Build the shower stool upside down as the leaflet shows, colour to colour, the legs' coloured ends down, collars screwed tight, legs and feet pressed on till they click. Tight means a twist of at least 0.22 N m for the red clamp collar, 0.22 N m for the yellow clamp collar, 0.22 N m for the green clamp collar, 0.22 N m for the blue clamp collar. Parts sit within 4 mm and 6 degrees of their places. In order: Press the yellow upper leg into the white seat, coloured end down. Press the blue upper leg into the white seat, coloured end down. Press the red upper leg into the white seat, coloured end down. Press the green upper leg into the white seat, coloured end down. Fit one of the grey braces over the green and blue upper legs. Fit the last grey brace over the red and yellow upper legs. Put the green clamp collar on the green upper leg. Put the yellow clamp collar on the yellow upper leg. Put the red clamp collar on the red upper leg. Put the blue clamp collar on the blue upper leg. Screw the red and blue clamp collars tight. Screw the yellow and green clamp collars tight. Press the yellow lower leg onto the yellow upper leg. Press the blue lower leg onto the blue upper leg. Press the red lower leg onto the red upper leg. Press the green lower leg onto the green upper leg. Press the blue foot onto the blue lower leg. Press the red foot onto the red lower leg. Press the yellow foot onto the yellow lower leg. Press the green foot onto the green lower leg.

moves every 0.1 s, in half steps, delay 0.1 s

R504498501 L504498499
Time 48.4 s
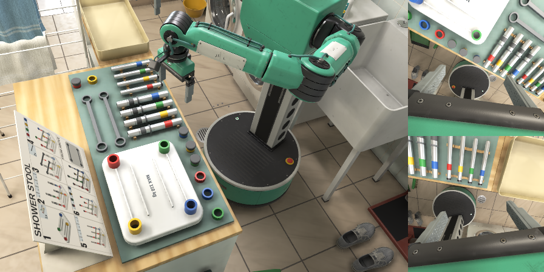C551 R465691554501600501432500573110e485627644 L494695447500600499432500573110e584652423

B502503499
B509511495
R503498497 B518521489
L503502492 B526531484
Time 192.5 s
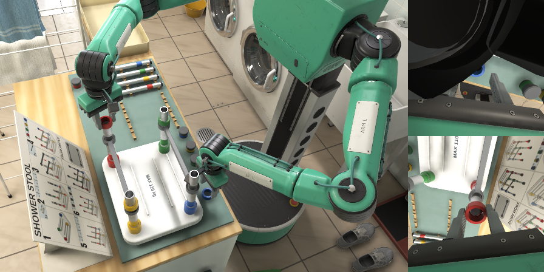C551 R446705420499600500435500424037e465658511 L525759397500600500448500586053e600672349

R501498503500424500500 L501536503
R501498503500460500500 L503514503
R501498503 L502502501
hold
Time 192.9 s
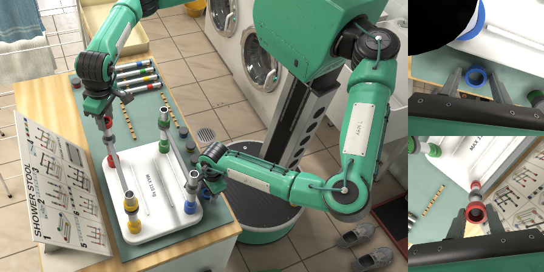C551 R446705420500600500473500404037e465657512 L526766397499600500448500586053e599677350

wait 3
R502498501
hold
hold
R502522501
R502544501
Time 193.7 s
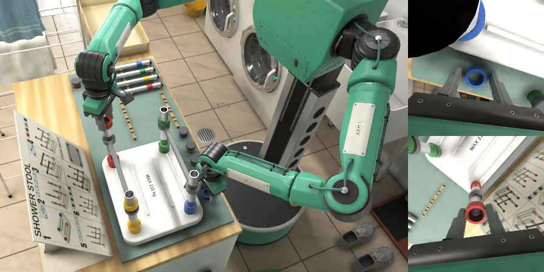C551 R446705420500600500473501404037e465657511 L525766397499600500448500586053e600677350

R502556501
R502550501
R502540501
R502526501
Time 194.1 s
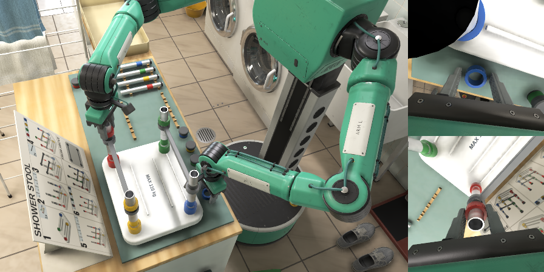C551 R446716420500600501473501404037e466662511 L525766397499600500448500586053e600677350

R502514501
R502510501
hold
hold
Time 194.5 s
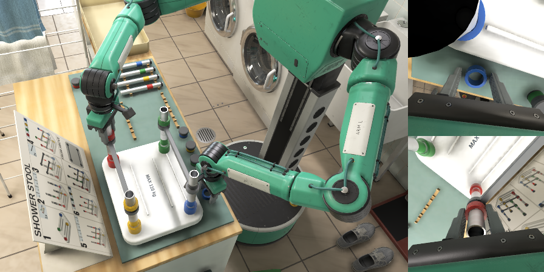C551 R446719420500600500473501404037e466664511 L525766397499600500448500586053e600677350

R502500501499500502504 L499498502500500500460
L499498502500500500460
L502498501500500500460
L502498501500500500490
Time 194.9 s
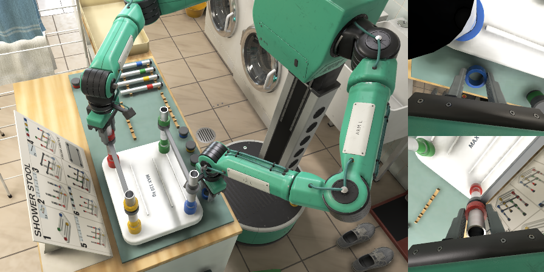C551 R446719420500600501473500404037e466664511 L525766397499600500448500586036e599677350

R502500501498506499500 L503498503500500500490
R502502501498534499500 L506488508500500500490
R502502501500566500500 L512474515500498500500
R502502501500584500500 L518456523500490500500
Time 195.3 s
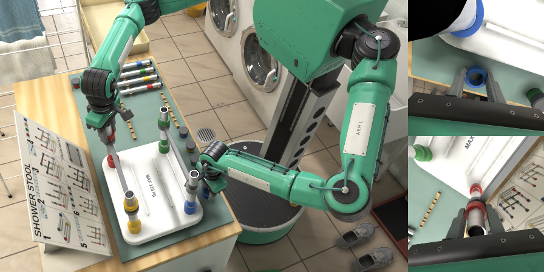C551 R446719420500600500458500409037e466664511 L526764398499600500448500586036e600677350

R502502501498588499500 L524444529500482500500
R502502501498588499500 L527426534500478500500e506476489
R502502501500586500500 L526410536500476500500e504470489
R502502501500588500500 L523400531501476498500e502464488
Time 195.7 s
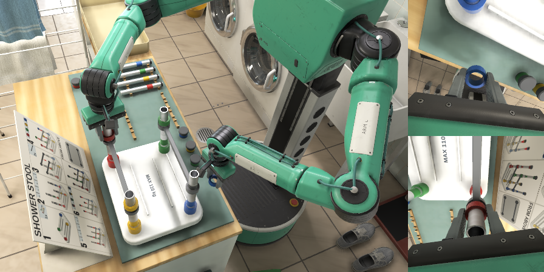C551 R446719420500600500413500450037e467666511 L531751404498600500438499578036e602674348

R502502501498582499500 L518398523501476498500e499462489
R502502501500554500500 L507396511501476498500e497460491
L497394501500476500500e494456492
L489396490500476500500
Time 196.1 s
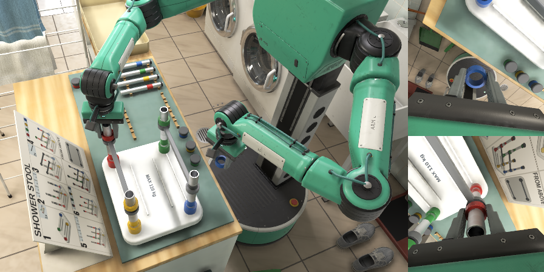C551 R446719420500600501400500494037e467668511 L533730408499600500425499566036e602666346

L484400480501476498500
L475406468501476498500
L465412459500476500500
L456424449500476500500
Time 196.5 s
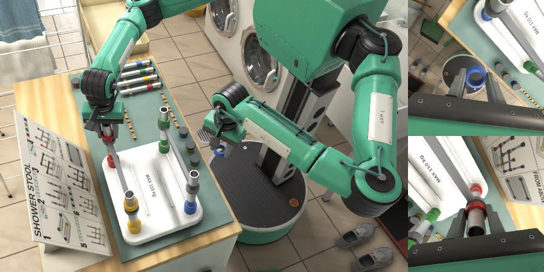C551 R446719420500600501400500494037e467668511 L529710402499600500415499552036e602656344

L450440441500476500500e487464500
L448466436498476499500e484480503
L449488437497476501500e484494505
L455508445499476502500e485506506
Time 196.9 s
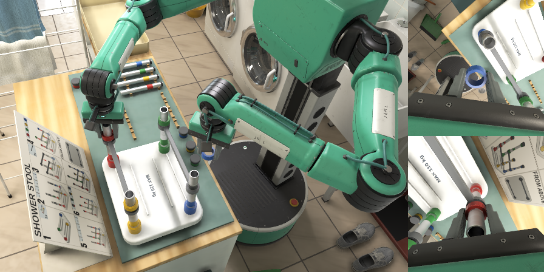C551 R446719420500600500400500494037e467668511 L518699390500600500407500536036e600650344

L463518454499476502500e485510506
L473522468500476500500e488510504
L484524480498478499500
L492514491497486501500
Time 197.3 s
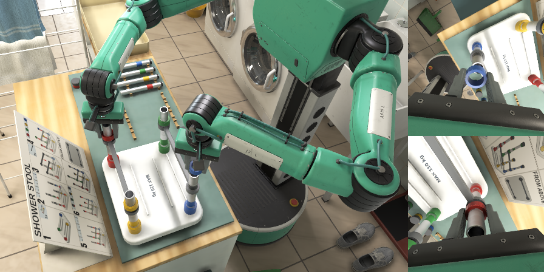C551 R446719420500600501400500494037e467667511 L511704381500600500402500519036e598651345

hold
hold
L502504501
L502508501502498501500
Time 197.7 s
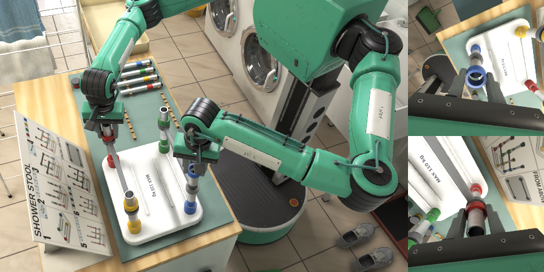C551 R446719420500600500400500494037e467667511 L510705380499600499401499516036e597652345

L502510501502484501500
L502506501500466500500
L502504501500440500500
L501502503500418500500
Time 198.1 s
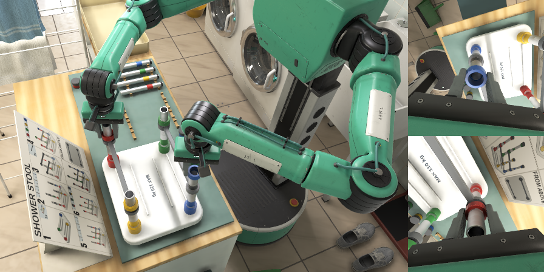C551 R446719420500600501400500494037e467667511 L511707380499600500400499499036e598653345

L501502503500406500500e495506503
L501500503500410500500
L502498501500442500500
L502500501500476500500
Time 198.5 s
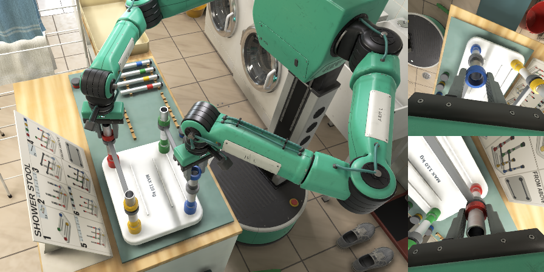C551 R446719420500600500400500494037e467667511 L511707380499600500420499441036e598654345

hold
hold
L501520503500488500500
L501542503500474500500
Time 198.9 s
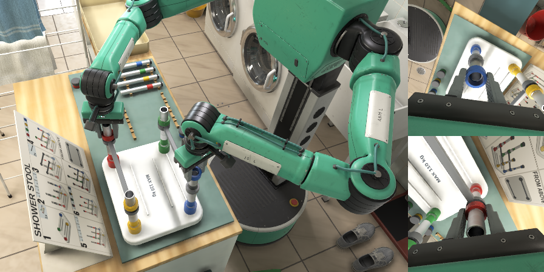C551 R446719420500600501400500494037e467667511 L511708380499600500423499436036e598655345

L501556503500468500500
L501552503500470500500e494520504
L501538503500480500500
L500522500
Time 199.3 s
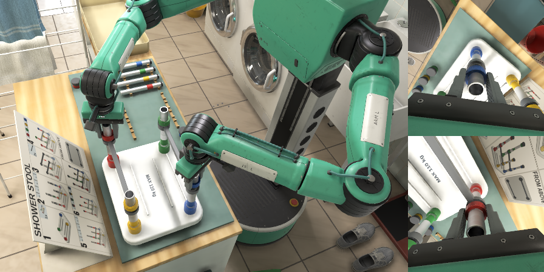C551 R446719420500600501400500494037e467668511 L511719380500600500438500421036e598660346

L500514500
L501510503
L501504503
hold
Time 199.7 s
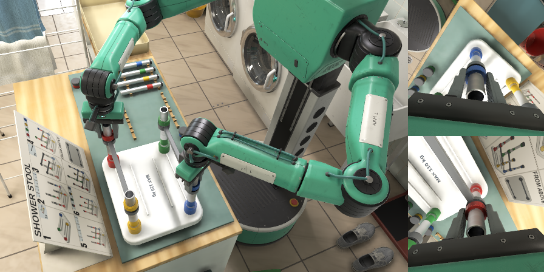C551 R446719420500600500400500494037e467668511 L511721380499600500439499421036e598661346

hold
R501498503 L502498501
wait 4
L501498503
hold
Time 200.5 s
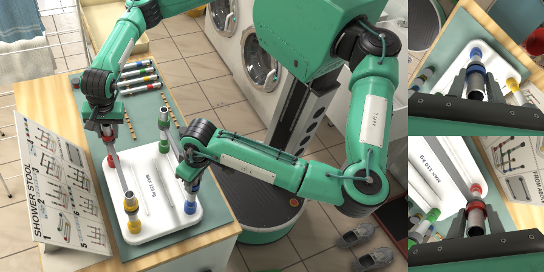C551 R446719420500600500400500494037e467668511 L511721380499600500439500421036e598661346

hold
R501498503500500500511 L501498503500500500505
hold
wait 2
R502498501500490500500 L501498503500510500500
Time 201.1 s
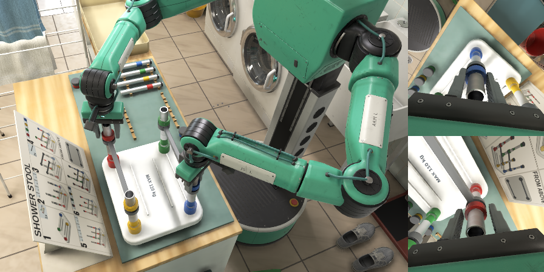C551 R446720420500600501400500494048e467668511 L511721380499600500439500420036e598661346

R502498501498450499500 L501500503500550500500
R502498501498410499500 L499502502500590500500
R501498503500390500500 L499502502500612500500e491490501
R501498503499386502500 L499502502500616500500
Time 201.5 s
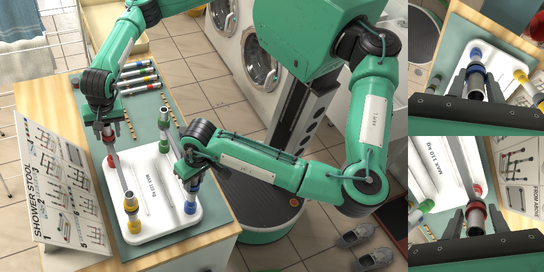C551 R446719420500600500407500462048e467667511 L511721380499600500417500444036e598661346

R502496501499384502500 L501502503500616500500
R501496503500384500500 L501502503500614500500e494490500
R501496503500386500500 L501502503500614500500
R501498503500386500500 L501502503500614500500
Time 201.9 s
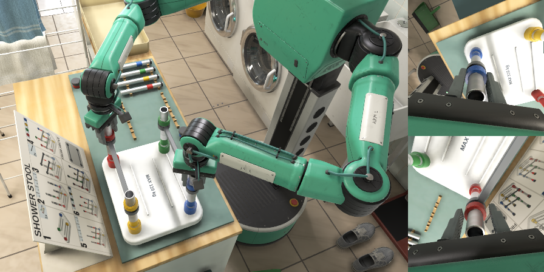C551 R446719419500600500465500406048e466664511 L511721380500600500403500523036e598658346

R499498502499386502500 L501502503500616500500
R502498501500384500500 L501502503502616501500e496492501
R501498503500384500500 L501502503502616501500
R501496503498384499500 L501502503500614500500
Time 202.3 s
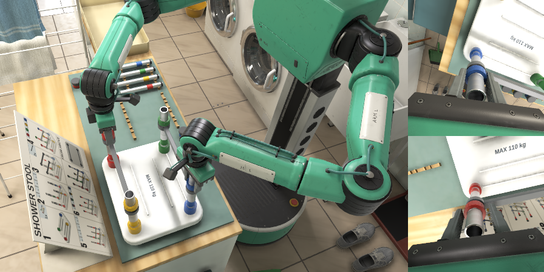C551 R446719420500600501544501410048e466662511 L511721380500600500451500587036e597656346

R501498503498386499500 L501502503500614500500e496494501
R501498503500386500500 L501502503500616500500
R501498503499386502500 L502502501500616500500
R501498503499384502500 L502502501500616500500e496494501
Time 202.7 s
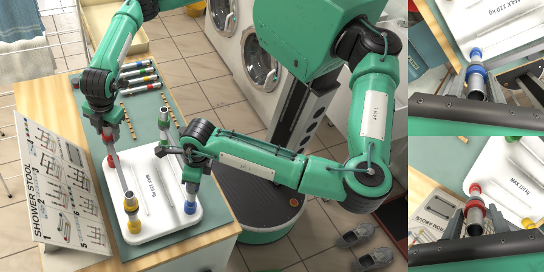C551 R446719420500600500596500471048e465660511 L511721380500600500530500595036e597654346

R501498503500384500500 L502502501500614500500
R502498501500386500500 L502502501500614500500
R500498500498386499500 L502502501500614500500e496492501
R502498501500384500500 L502502501500616500500
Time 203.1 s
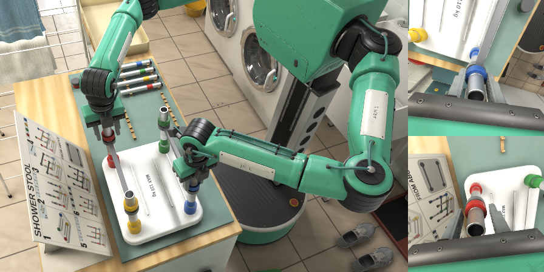C551 R446719420500600500586500551048e465659511 L511722380500600500590501543036e597653345

R501498503500384500500 L502502501500616500500
R502500501500386500500 L500502500500616500500e493496502
R501500503500386500500 L500502500500614500500
R501498503499384502500 L500502500500614500500
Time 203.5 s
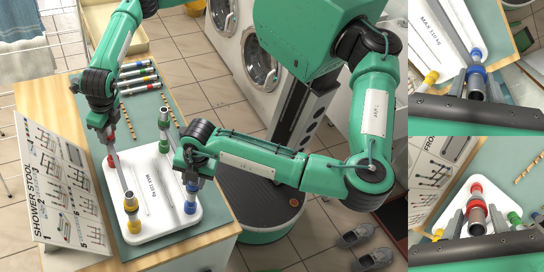C551 R446719420500600500521500598048e465657511 L511722380500600500593500462036e597651345

R499498502499384502500 L500502500500614500500e493496502
R500498500500386500500 L500502500500616500500
R502498501500386500500 L500502500500616500500
R502498501500396500500 L500502500500604500500e497498501
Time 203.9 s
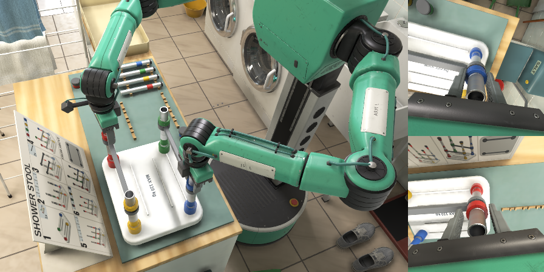C551 R446719420500600500443500582048e465657511 L511722380500600500536500407036e596650345

R501498503500434500500 L499502502499564502500
L499502502500524500500
hold
hold
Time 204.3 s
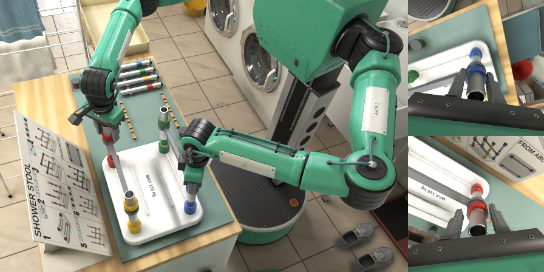C551 R446719419500600500411500545048e465655511 L511722380500600500487500401036e596649345

R499500502500546500484 L499502502500454500512
R499500504500592500500 L499500502500408500500e500506500
R501502504500614500500 L501498503500386500500
R505502504500614500500 L501494503500384500500
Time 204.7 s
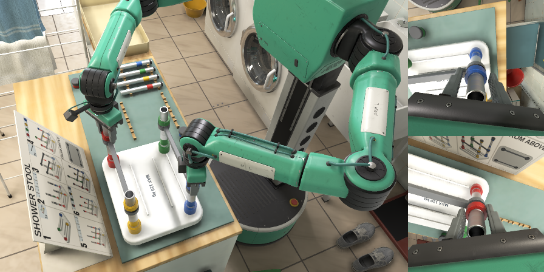C551 R446719420500600500429500570037e465656511 L511722380500600500518500402048e596650345

R505502504500614500500 L503494503500386500500e497504501
R505504504500614500494 L504496501500386500500
R506504502498616499500 L502498501500386500500
R504504501499616497500 L502500501500384500500e495510503
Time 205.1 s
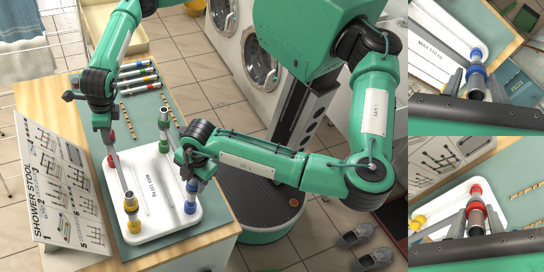C551 R445719420500600500502500600037e465657512 L511721380499600500584501446048e597651345

R504504501501616498500 L502498501498384499500
R504504499500614500500 L501496503498386499500
R504504499500614500500 L499498502500386500500e495508503
R504504499500616500500 L500500500500386500500
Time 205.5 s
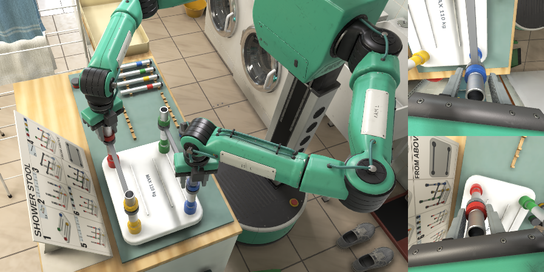C551 R446719421500600501575500566037e465658512 L511721380499600500597501525048e597653345

R503504499500616500500 L502500501500386500500
R503504499498616499500 L502500501500386500500e497506501
R501504498498614499500 L500498500502384501500
R501504498498614499500 L500498500500384500500
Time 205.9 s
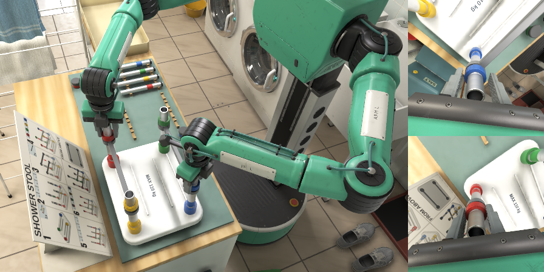C551 R446719421500600501600500490037e465660512 L511721380499600500548501588048e597654345

R501504498500616500500 L501498503501386498500e495506503
R499504497500616500500 L501500503501386498500
R498504499498616499500 L500500500500386500500
R498504499498616499500 L500500500500386500500
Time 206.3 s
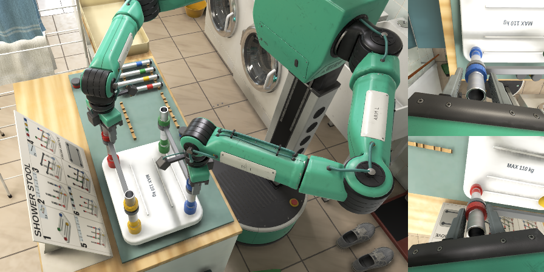C551 R446719420500600501561501421037e465661511 L511721380500600500468500595048e597655346

R498504499500616500500 L500498500500386500500e497506501
R497504501500616500500 L499498502500384500500
R497504501499616502500 L499498502500384500500
R497504503500616500500 L501498503500386500500
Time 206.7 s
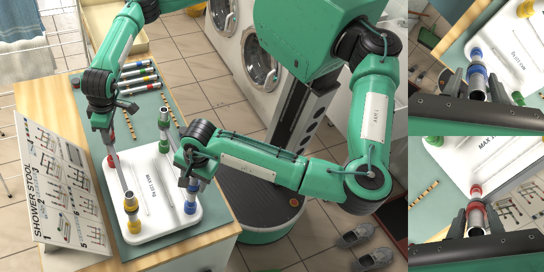C551 R446719420500600501484501401037e466663511 L511721380499600500409500541048e598657346

R497504503500616500500 L501500503500386500500e497510503
R496504505500616500500e508522494 L501498504500386500500
R498506506500616500500 L499498504500386500500
R498506506502608501500 L501498504500392500500
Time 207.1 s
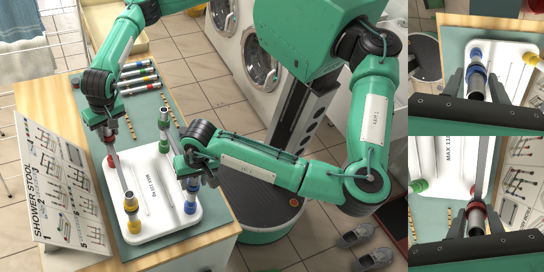C551 R446719420500600500417500445037e467666511 L511721380499600500408499462048e598659346

R500506506502570501500 L501500503500430500500
hold
R500504506
L501498504498500499500
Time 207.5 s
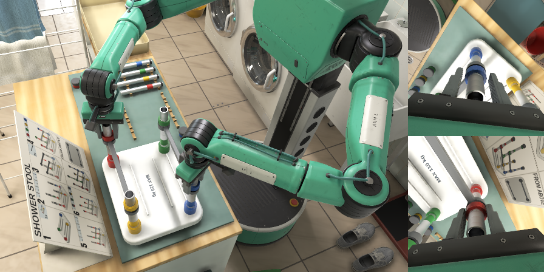C551 R446719419500600500400500493037e467668511 L511722380499600500438500421048e598661346

R500504506500500500500
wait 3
L499498502
hold
L499496504
hold
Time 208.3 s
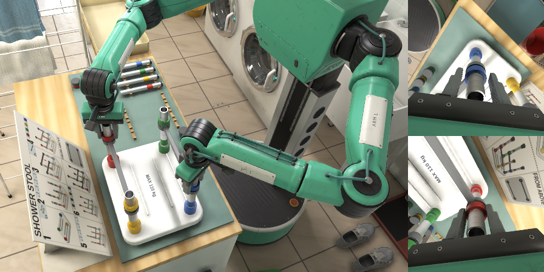C551 R446719419500600500400500493037e467668511 L511722380499600500438499421048e598661346

hold
hold
R500504506500454500511 L501500503500546500483e494490500
R500502506500408500500 L501500503500592500500
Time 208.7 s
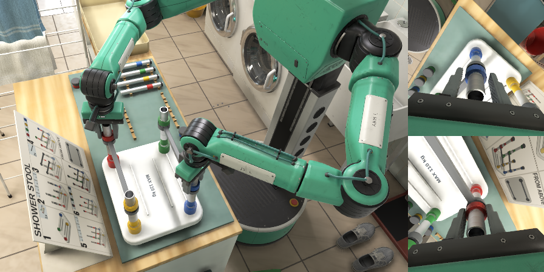C551 R446719419500600500400500491039e467668511 L511721380499600500437499423048e598661346

R501498503500386500500 L499498502500614500500
R502494501499386502500 L499496502500614500500
R502496501499386502500 L501496503500614500500e491490501
R501498503500386500500 L499496502500614500500
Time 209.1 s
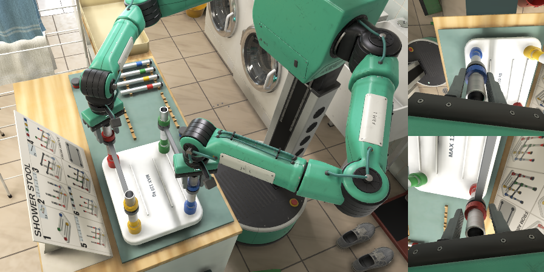C551 R446720420500600500437500422048e466666511 L511722380499600500400499491037e598659346

R501498503500384500500 L499496502500616500500
R501496503500384500500 L501496503500616500500e496492501
R501498503499386502500 L501496503500614500500
R501498503500386500500 L499496502500614500500e494486500
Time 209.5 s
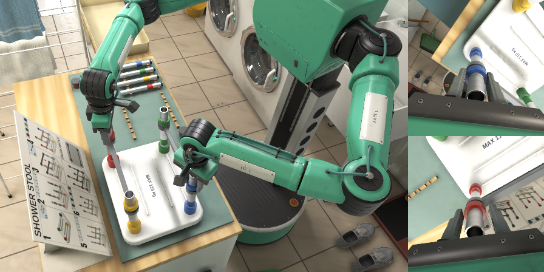C551 R446720420500600501514501401048e466663511 L511722380500600500426500567037e597657346

R501498503500384500500 L499496502500616500500
R501496503500384500500 L501496503500616500500
R501498503498386499500 L501496503500614500500e496492501
R501498503498386499500 L499496502500614500500
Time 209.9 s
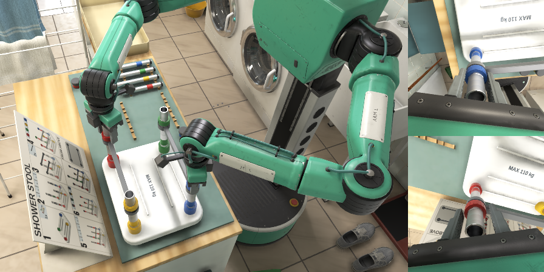C551 R446720420500600501582500443048e466661511 L511722380500600500499500600037e597655346

R501498503500386500500 L499496502500616500500
R501498503499384502500 L501496503500616500500e496494501
R501500503499384502500 L501496503502614501500
R501498504500386500500 L499496502500614500500e496492501
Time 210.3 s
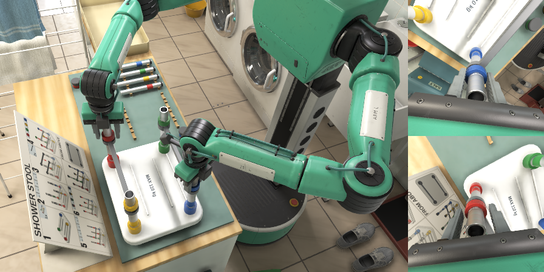C551 R446720420500600500598500522048e465660511 L511722380500600500573500569037e597654346

R501496503500386500500 L499496502500616500500
R502496501500386500500 L499496502500616500500e496490501
R501498503500384500500 L501496503500614500500
R501498503500384500500 L501496503500614500500
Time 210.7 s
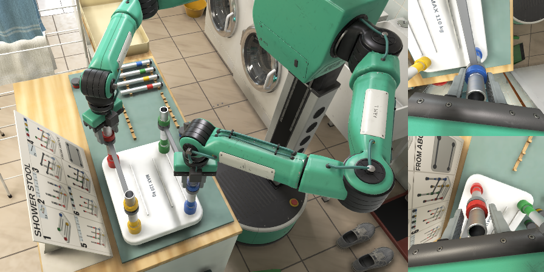C551 R446720420500600500551500586048e465658511 L511722380500600500600500494037e596652345

R501500503500386500500 L501496503500616500500e496494501
R503498503500386500500 L501496503502616501500
R503498503500386500500 L499496502502616501500
R501498503500384500500 L499496502500614500500e493494502
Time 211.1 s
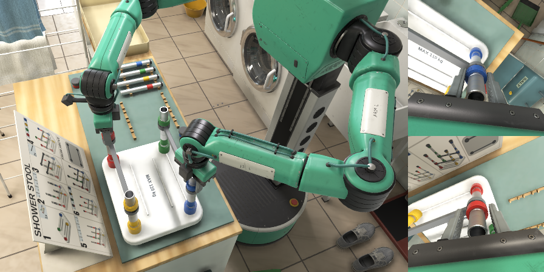C551 R446720420500600500472500596048e465657511 L511722380500600500563500423037e596651345

R501498503500384500500 L499496502499614502500
R499498502500392500500 L499496502501608503500
R501498503499432502500 L499496502500570500500
R501498503500474500500 L501496503500528500500e493492502
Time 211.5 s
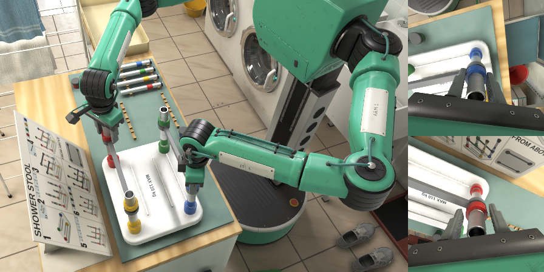C551 R446720420500600501413500549048e465656511 L511722380500600500491500400037e596650345

R501498504500496500500
R501498503
hold
hold
hold
